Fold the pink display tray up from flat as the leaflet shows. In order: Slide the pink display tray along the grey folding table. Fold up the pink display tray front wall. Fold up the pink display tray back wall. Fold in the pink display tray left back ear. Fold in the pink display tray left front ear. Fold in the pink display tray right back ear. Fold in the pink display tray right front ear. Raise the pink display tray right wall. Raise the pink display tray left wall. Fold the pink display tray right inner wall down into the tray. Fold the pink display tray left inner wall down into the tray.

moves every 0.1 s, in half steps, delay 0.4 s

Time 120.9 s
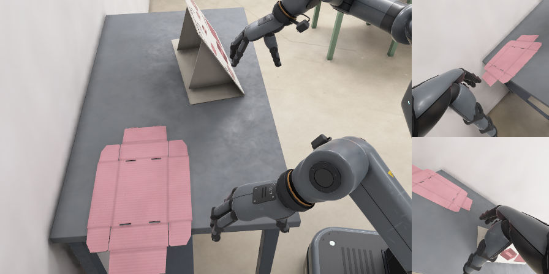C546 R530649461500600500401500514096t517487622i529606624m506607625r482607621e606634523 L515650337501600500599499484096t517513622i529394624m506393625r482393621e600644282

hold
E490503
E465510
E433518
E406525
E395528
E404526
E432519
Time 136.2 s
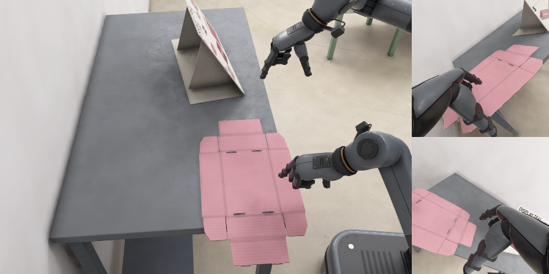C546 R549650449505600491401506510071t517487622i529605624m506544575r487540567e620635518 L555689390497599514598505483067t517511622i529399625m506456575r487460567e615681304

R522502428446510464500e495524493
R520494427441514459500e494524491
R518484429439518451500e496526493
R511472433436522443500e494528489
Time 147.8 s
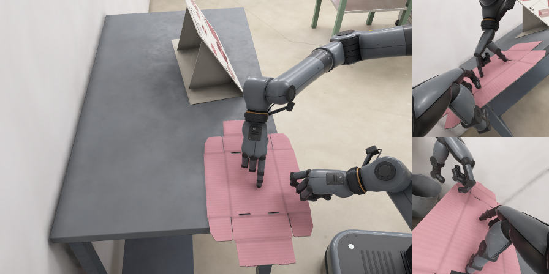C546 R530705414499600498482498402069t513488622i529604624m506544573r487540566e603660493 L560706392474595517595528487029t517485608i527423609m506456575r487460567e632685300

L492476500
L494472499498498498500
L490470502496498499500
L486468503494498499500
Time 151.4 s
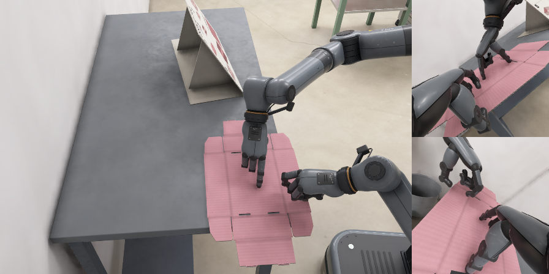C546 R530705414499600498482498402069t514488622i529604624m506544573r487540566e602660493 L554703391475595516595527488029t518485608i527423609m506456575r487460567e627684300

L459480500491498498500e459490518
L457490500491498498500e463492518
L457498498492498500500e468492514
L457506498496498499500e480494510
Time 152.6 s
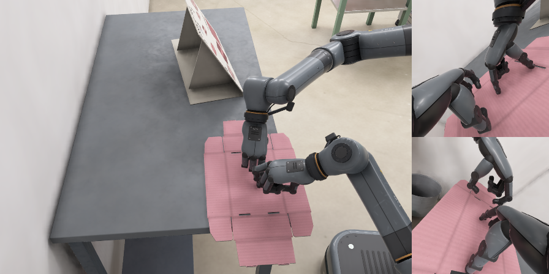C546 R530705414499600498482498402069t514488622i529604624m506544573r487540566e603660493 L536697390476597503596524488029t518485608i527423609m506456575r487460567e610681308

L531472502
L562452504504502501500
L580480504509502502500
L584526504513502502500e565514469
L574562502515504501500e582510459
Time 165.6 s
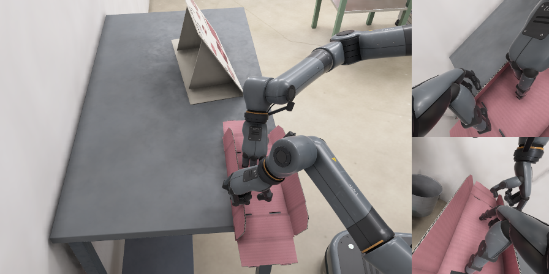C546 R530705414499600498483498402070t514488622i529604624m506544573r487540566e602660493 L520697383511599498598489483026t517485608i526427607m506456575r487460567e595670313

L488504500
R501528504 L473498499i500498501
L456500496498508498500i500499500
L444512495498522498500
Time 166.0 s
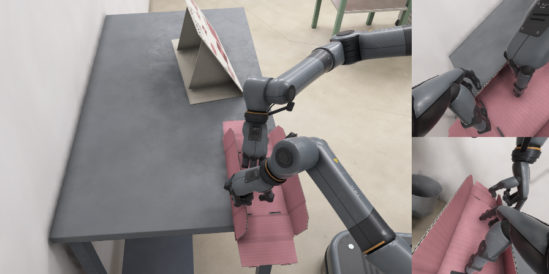C546 R530705414499600498483498402070t514488622i529604624m506544573r487540566e602660493 L521698383511599498598489483028t517485608i527425609m506456575r487460567e596671312

L452522473499518504500
L473530438502498510500
L490538408505482513500
L495540401505478515500i500501499
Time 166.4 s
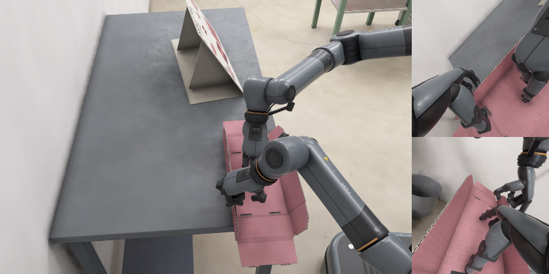C546 R530705414499600498483498402070t514488622i529604624m506544573r487540566e602660493 L514697382512599497597488479029t517485608i527422610m506456575r487460567e593669314

L509526421504482509500
L531502459i500503499
L546480495500498502500
L552474514e520494478
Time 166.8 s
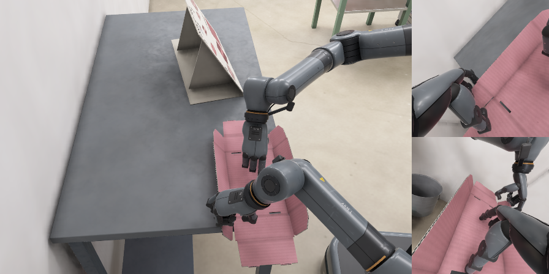C546 R530705414499600498483498402070t514488622i529605624m506544573r487540566e602660493 L509702369503600499598497481030t517485608i527420610m506456575r487460567e598670308

L546478526
L538484537
L526490548
L510492551
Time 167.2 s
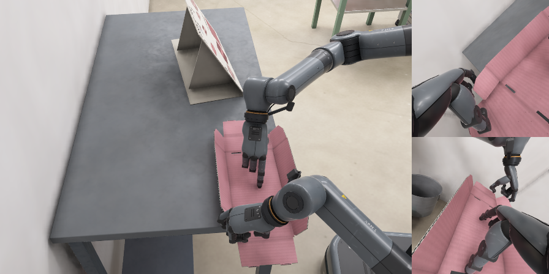C546 R530705414499600498483498402070t514487622i529604624m506544573r487540566e603660493 L517701361499600500599501487029t517485608i527422609m506456575r487460567e607671300

L495496548
L486500544
L479504539
L476506533
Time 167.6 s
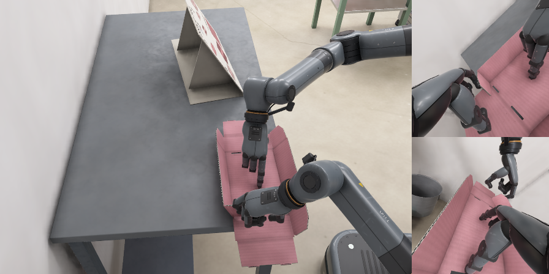C546 R530705414499600498483498402070t514487622i529604624m506544573r487540566e602660493 L525697370499600500599501488029t517485608i527423609m506456575r487460567e608672300

L478506525
L488506511
Li500499500
hold
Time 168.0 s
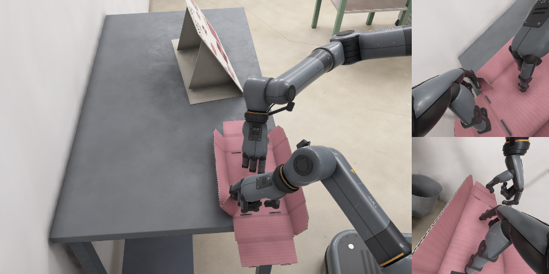C546 R530705414499600498483498402070t514487622i529604624m506544573r487540566e602660493 L523697379500600500599500487029t517485608i527423609m506456575r487460567e602673306

hold
hold
hold
hold
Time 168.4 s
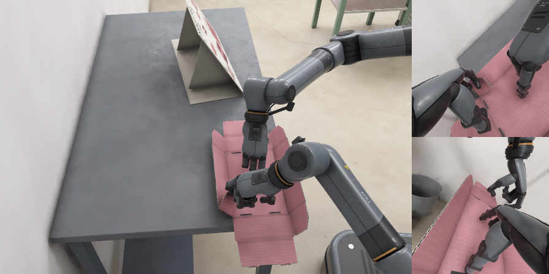C546 R530705414499600498483498402070t514487622i529604624m506544573r487540566e602660493 L521697381499600500599501487029t517485608i527423609m506456575r487460567e600673309

L494504499
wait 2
L496504501i500499501
L499504496
L511500471
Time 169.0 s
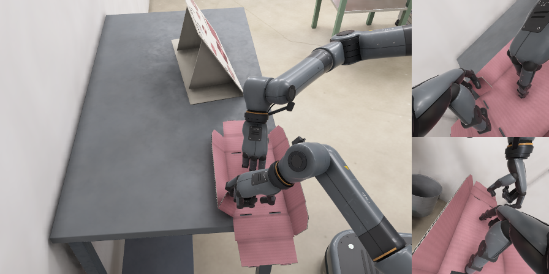C546 R530705414499600498483498402070t514487622i529604624m506544573r487540566e602660493 L521697381499600500599501487029t517485608i527423609m506456575r487460567e600673309

L520496445
L512498428
L509504423500500502500i500501499e548484444
L543510428502500518500
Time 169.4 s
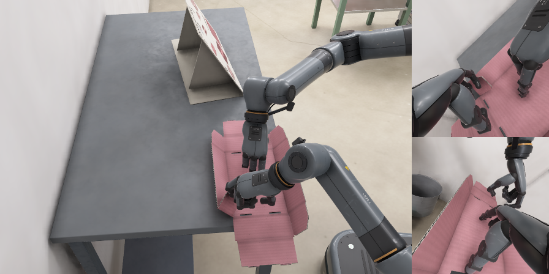C546 R530705414499600498483498402070t514487622i529604624m506544573r487540566e602660493 L522697380499600500599501487029t517485608i527422610m506456575r487460567e600673309

L586516442504500532500
L605530475504500528500
R501526504500502498500 L601544506501500516500
L564538542
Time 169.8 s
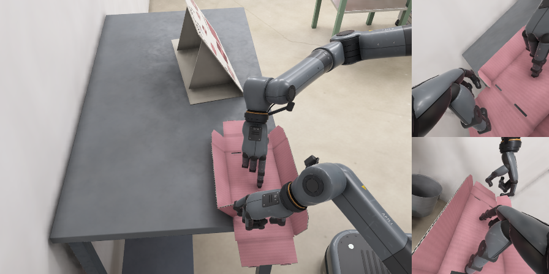C546 R530705414499600498483498402070t514487622i529604624m506544573r487540566e603660493 L526697364496600500599504487029t517485608i527422609m506456575r487460567e609671298

R499528504 L524520560
L486496542
L458478513
L444472505
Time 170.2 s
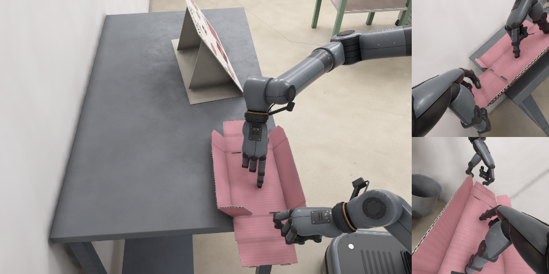C546 R530705414499600498482498402070t514487622i529604624m506544573r487540566e603660493 L547703360479598502597521488029t517485608i527423609m506456575r487460567e637673287

L444472513e444496517
L446476527e442498526
L453482540e444506534
L471488547e452510536
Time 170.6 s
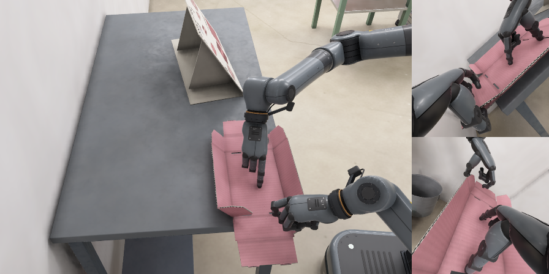C546 R530705414499600498483498402070t515487622i529604624m506544573r487540566e602660493 L544701367479598502597521488029t517485608i527423609m506456575r487460567e632678292

L487494547t500499500
L497498545
L504502542
L511506536
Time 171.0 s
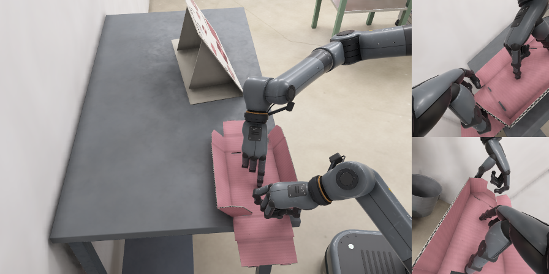C546 R530705414499600498483498402070t515487622i529604624m506544573r487540566e602660493 L534696374479598502597521487029t517485608i527423609m506456575r487460567e619678298

L513510532
L506508519
hold
L496502501t501501500
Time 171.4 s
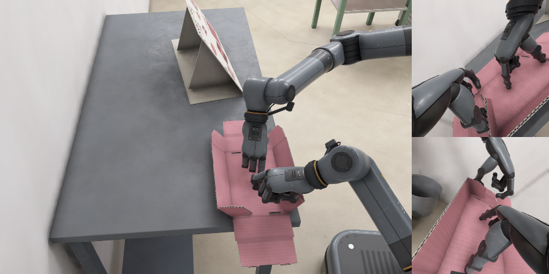C546 R530705414499600498483498402070t515487622i529604624m506544573r487540566e602660493 L535695383479598502597521487028t516484608i527423609m506456575r487460567e613680305

hold
Lt502501500
hold
L492502489
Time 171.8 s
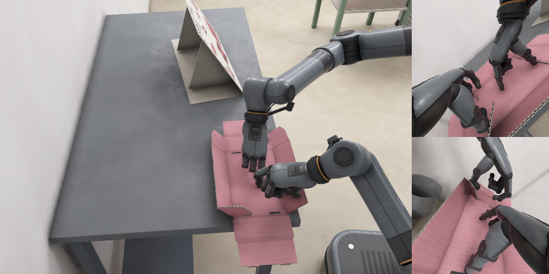C546 R530705414499600498483498402070t515487622i529604624m506544573r487540566e602660493 L537696387479598502597521487028t517484608i527423609m506456575r487460567e612682307

L482498463
L479496437
L491500422t499500500e540474443
L499488435500504500500e534468446
